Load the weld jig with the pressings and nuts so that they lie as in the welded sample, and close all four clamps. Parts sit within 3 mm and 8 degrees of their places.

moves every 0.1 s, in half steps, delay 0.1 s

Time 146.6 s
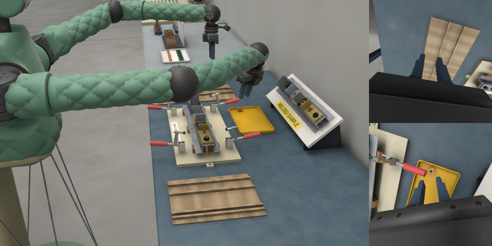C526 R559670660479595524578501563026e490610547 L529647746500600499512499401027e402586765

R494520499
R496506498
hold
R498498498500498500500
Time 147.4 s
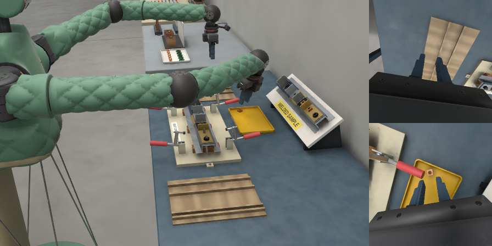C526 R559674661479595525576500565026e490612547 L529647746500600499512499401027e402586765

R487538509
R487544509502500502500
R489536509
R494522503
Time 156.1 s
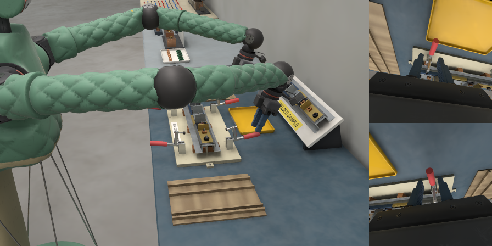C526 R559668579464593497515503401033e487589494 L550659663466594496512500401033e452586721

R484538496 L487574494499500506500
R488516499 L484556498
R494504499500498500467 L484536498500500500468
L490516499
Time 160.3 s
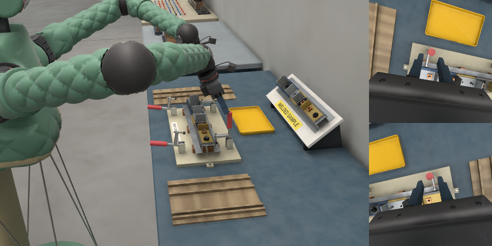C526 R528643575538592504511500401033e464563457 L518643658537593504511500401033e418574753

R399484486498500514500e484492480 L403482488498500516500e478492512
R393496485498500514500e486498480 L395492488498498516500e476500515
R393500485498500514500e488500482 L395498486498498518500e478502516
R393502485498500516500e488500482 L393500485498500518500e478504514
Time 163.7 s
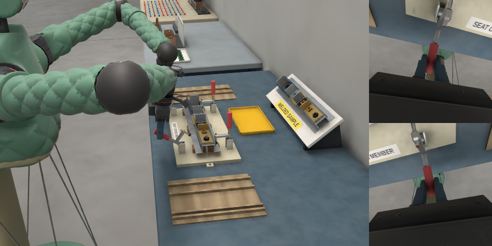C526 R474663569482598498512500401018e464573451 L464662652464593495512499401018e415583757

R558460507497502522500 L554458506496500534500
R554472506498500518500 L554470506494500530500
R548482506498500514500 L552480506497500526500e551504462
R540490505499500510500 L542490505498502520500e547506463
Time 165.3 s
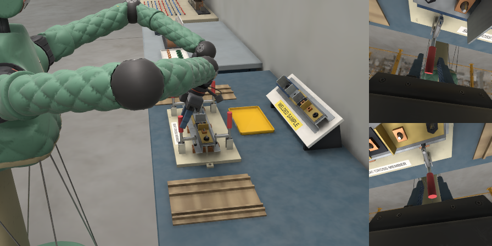C526 R492656571460591495511500401033e470574459 L481655654434574492512500401033e430584746

R498460498500500498517 L498460498500500498512
R494436497501500490500e490470499 L496442500501500488500
R488420499502500480538e481456492 L494434499503500476527
R484418498504500470500e474454483 L492440497504500468500
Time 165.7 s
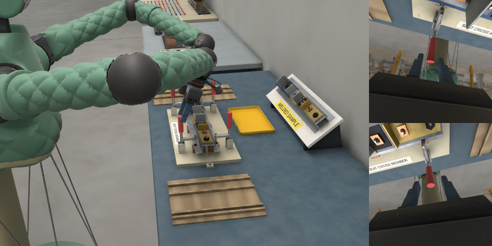C526 R492646571465593496511500401059e468570457 L481647654438578492512500401042e428581747

R482432498504500466530e472460481 L490456497504500464522
R486440498504500466500 L494464499504500462500
R490444497504500466514 L496466500505500460515e470476515
R492456497503500472500 L496466500504500462500e470474513
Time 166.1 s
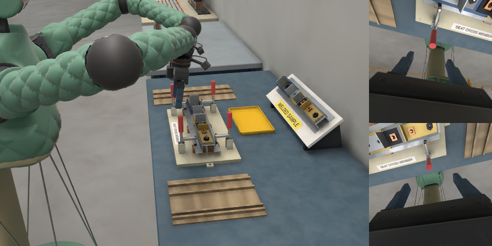C526 R489631570492600499511500401110e458558451 L480636654465593495512500401091e418572752

R490468499502500482500 L494464497504500462513
R494482499501500492500 L494464497504500462500
L494464497504500464506
L496472500503500474500
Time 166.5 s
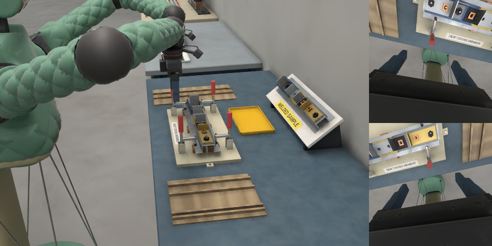C526 R488626570500600500511500401110e456555449 L479629654492600499512500401110e409567757

L496482498502500482500
L498490498
hold
hold
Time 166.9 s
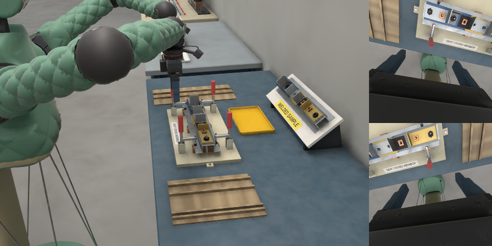C526 R488626570500600500511500401110e456555449 L479627654500600500512500401110e407566758

hold
hold
hold
hold
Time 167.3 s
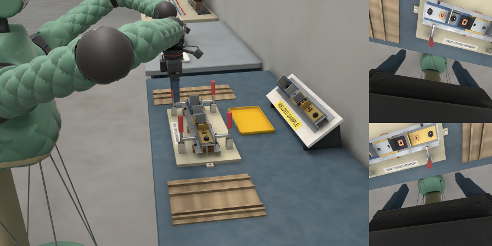C526 R488626571500600500511500401110e456555449 L479627654500600500512500401110e407566758

hold
hold
hold
hold
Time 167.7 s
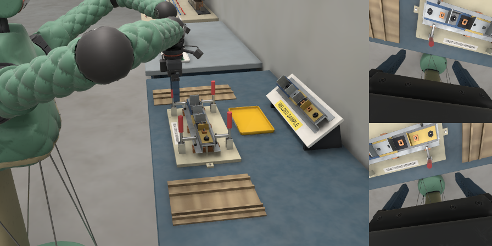C526 R488626571500600500511500401110e456555449 L479627654500600500512500401110e407566758

done
